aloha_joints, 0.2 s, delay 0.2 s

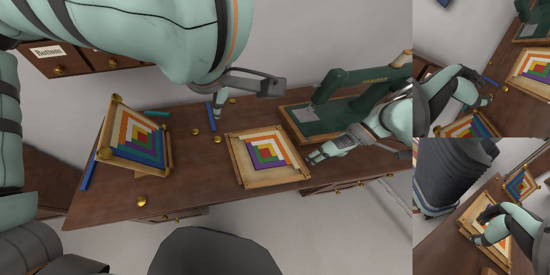R joints 49 72 -34 96 146 -103 -49, 473 -296 75, 0 0 -100, -34 94 0, 32, tips 12 17 105, 20 62 105, 5 61 105. L joints 126 55 -73 128 122 -113 137, 432 37 303, 0 1 -100, -100 0 0, 26, tips 12 -20 104, 20 -58 105, 5 -59 106. Torso joints 170. Base. Head 11 41. Camera 208 9 514, 56 15 -82, 19 -98 -5
[2.197, 0.966, -1.270, 2.227, 2.127, -1.969, 2.396, 0.32, 0.012, -0.020, 0.104, 0.020, -0.058, 0.105, 0.005, -0.059, 0.106, 0.859, 1.259, -0.597, 1.680, 2.549, -1.795, -0.856, 0.40, 0.012, 0.017, 0.105, 0.020, 0.062, 0.105, 0.005, 0.061, 0.105, 0.170, 0.000, 0.000, 0.000, 0.200, 0.722]

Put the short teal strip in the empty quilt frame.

[2.199, 0.960, -1.272, 2.222, 2.127, -1.970, 2.398, 0.31, 0.012, -0.021, 0.104, 0.020, -0.058, 0.105, 0.005, -0.059, 0.106, 0.856, 1.259, -0.596, 1.676, 2.550, -1.795, -0.862, 0.40, 0.012, 0.017, 0.105, 0.020, 0.062, 0.105, 0.005, 0.061, 0.105, 0.170, -0.030, 0.070, 0.110, 0.200, 0.722]
